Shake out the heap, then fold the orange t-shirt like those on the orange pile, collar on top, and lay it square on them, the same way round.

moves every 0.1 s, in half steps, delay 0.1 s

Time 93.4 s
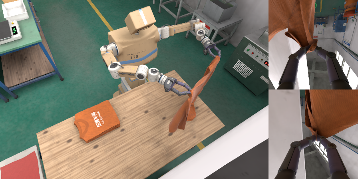C557 R582693373583497444556500583000t500502643i500511650e473712431 L659710464538509408592500538000t500504647i500489647e641723580

hold
hold
hold
hold
hold
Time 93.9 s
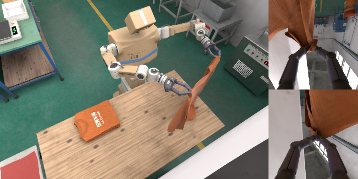C557 R582693373583497444556500583000t500502643i500511650e473712431 L659710464538509408592500538000t500504647i500489647e641723580

hold
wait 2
R490502508500498500500 L491502506501504498500
R484510513501496503500e484498495 L485510512503510499500
R478518519504494505500 L478518519507516500500
R471520522504490505500 L475522524509520501500
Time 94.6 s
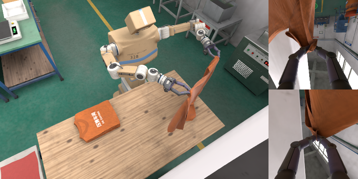C557 R581694375583498445555500583000t500502643i500511650e470712430 L657712465535510407594500535000t500504647i500489647e641724582

R470526524505488508500 L474526526509522501500
R469528522505490508500 L472528525509524501500
R469528522505490508500 L472528525509524501500
R469528522505488508500 L473526523509524501500
R468528524505488508500 L471526522509524501500
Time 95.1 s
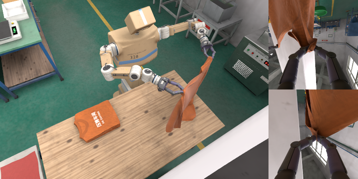C557 R575702381588506452548500588000t500502643i500511650e460713426 L651720471516518403599499516000t500504647i500489647e638729591

R468528524503490507500t500526481i500448456 L471526522509524501500
R469528523503490507500 L471526522509522501500
R468530524505488508500 L473528523509522501500
R465532525505488508500 L471528522508524498500
R463534524503488509500 L470528521508524498500
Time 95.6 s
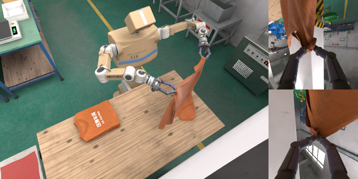C557 R567710387591513462539500592000t500502642i500511650e449717425 L643728477495526403600499495000t500504647i500489647e636731596

R464534522503488509500 L468530520508522498500
R464532522502488508500 L470530521508520498500
R462534521502488508500 L471528519509520497500
R461536523502488508500 L469528518509522497500
R462534521503488509500 L469528518507522497500
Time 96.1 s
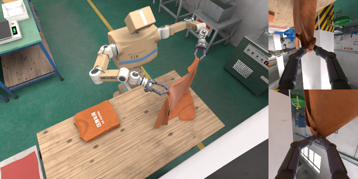C557 R558721393593521472529501596000t500502642i500511650e439720424 L636737483477533408597498475000t500504647i500489647e634732598

R462534521503488509500e468500505 L469528518507520497500
R462534521502488508500e468504505 L470528516509520497500
R462534521502488508500 L470528516509520497500
R464536519502488508500 L470526516508520498500
R464536522502490508500 L470526516508520498500
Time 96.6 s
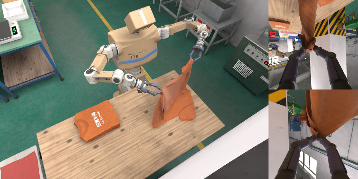C557 R549731399594529482519501598000t500502642i500511650e430722426 L628746487461540417590498457000t500504647i500489647e634732598

R464534522502490508500 L473526516508520495500
R464534522502490508500 L473526516506518494500
R464536522501490510500 L473526516506518494500
R464536522501488510500 L470526516506516494500
R464536522501488510500 L471526515506516494500
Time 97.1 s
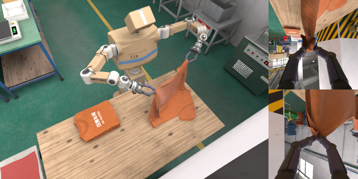C557 R540741404592537491510501600000t500502642i500511650e422725428 L621754491449547428581499442000t500504647i500489647e635731596

R464534522501490510500 L473526516506516494500
R464534522499490509500 L473526516506516494500
R464536522499490509500 L473526516506516494500
R466536523501490510500 L474524514506518494500
R464536522501490510500 L474524514506518494500
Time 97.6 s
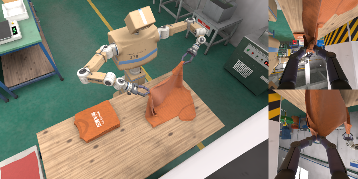C557 R531752410589545499500501600000t500502642i500511650e415728430 L614762496442553438572498431000t500504647i500489647e636731594

R465536520501490510500 L474524514506516494500
R466536523500490507500 L474524514506516494500
R466536523499490509500 L474524514506516494500
R467534521501490510500 L475522512506516494500
R472526517500492507500 L479516510503512495500
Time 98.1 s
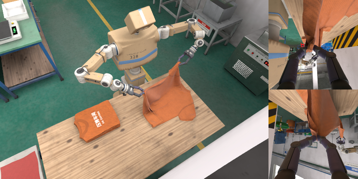C557 R522762416585552507492501600000t500502642i500511650e410730433 L607769499436559451560499420000t500504647i500489647e638731590

R480518513499494504500 L486512507502508497500
R489510510501496503500 L491506506
L496500502501502498500
hold
L499496502
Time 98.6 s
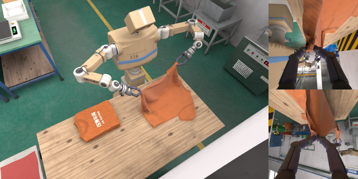C557 R518767419583555511487500599000t500502642i500511650e408730434 L604773501434562457555499416000t500504647i500489647e639730588

hold
hold
hold
R500498500
hold
hold
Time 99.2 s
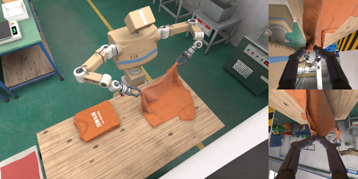C557 R518767419583555511487500599000t500502642i500511650e408730434 L604773501435562457555499416000t500504647i500489647e639730588

hold
hold
R491504506499498502500 L493502503
R485512509499496504500 L491506503501502498500
R477522514498494506500 L487510506
R473528516498494506500 L484512506501504498500
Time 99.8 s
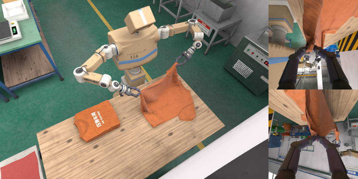C557 R516770420581557512485500599000t500502642i500511650e407731435 L603774501435563458554499416000t500504647i500489647e639730588

R469532518497494508500 L483514508502504497500
R469532518499494509500 L482516510
R471532519499492509500 L483516508502502497500
R472532517497492508500 L484516506502504497500
R471534519497492508500 L484516506502504497500
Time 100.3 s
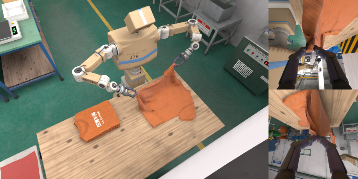C557 R508779424576563516480501598000t500502642i500511650e404732437 L599779503435565461552500414000t500504647i500489647e639731588

R472532520500494507500 L484516506502504497500
R472532520499494509500 L485516509
R472532520497492508500 L486514507502502497500
R474534521497492508500 L486516507502504497500
R474534521497494508500 L486516507502504497500
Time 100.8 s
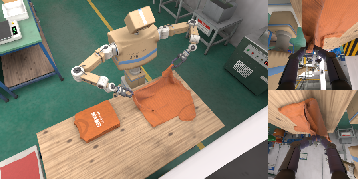C557 R501788429571568519473501596000t500502642i500511650e401733439 L595784504436568464549500413000t500504647i500489647e639731587

R472534520499494509500 L488516507502504497500
R474534521499494509500 L488514507
R477532521497494508500 L487514506502502497500
R476532522497494508500 L487516506
R476534522497494508500 L488516507502502497500
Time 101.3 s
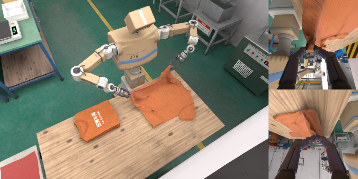C557 R495798435564573521468500595000t500502642i500511650e399735441 L592789506437570467547501412000t500504647i500489647e640732585

R477534524496494509500 L490514508501502496500
R477534524496494509500 L488514507501502496500
R477534524496494509500 L488516507
R477534524497494508500 L490516505502500497500
R477534524496494507500 L490516505502502497500
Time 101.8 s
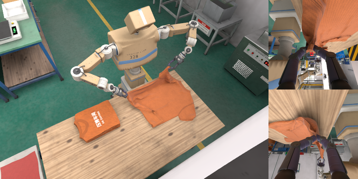C557 R488808440557579522464500593000t500502642i500511650e398737442 L589794507438572468546500411000t500504647i500489647e640733584

R477534524495496508500 L490516505502502497500
R477534524496496509500 L491514506501502496500
R479534525497494508500 L491514506501500496500
R479536525497494508500 L491514506502500497500
R480536523496494509500 L491516506502502497500
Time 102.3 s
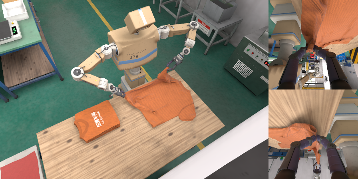C557 R483818446551583522459500591000t500502642i500511650e397739443 L587798508440575470545500411000t500504647i500489647e641733582

R480534523496496509500e506504494 L491516506502502497500
R484526521497496508500 L494512506
R490516515497496505500 L495506504501500498500
R493510510
L499500502
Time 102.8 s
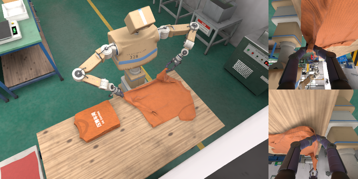C557 R479826451544587522456500590000t500502642i500511650e398741442 L586802509442576472544501410000t500504647i500489647e641734580

hold
hold
hold
hold
hold
L502498501
